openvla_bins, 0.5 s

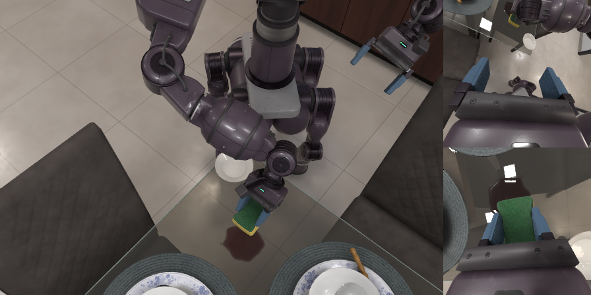R 76 165 1051, -39 81 44, -76 -55 35, 51. L 353 -170 970, -62 73 28, -76 -65 0, 94. Camera 1038, 0 -53 -85

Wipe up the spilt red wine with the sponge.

59 137 126 128 128 128 136 128 128 128 128 128 128 255
